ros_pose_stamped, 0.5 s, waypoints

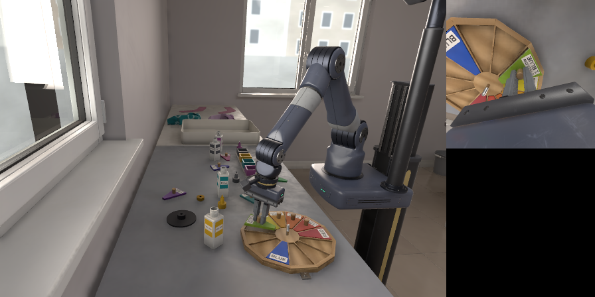R 471 272 49, 6 -3 -100, 74 -67 7, 14. Base. Camera 678 1009 531, -11 -94 -32, -99 10 3
pose: {position: {x: 0.4714, y: 0.2724, z: 0.0493}, orientation: {x: 0.914, y: 0.405, z: 0.023, w: 0.026}}
gripper: {position: 0.0144}
base: {forward: 0.0000, left: 0.0000, turn_left: 0.000}

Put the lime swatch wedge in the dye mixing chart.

pose: {position: {x: 0.4718, y: 0.2711, z: 0.0409}, orientation: {x: 0.915, y: 0.401, z: 0.022, w: 0.027}}
gripper: {position: 0.0000}
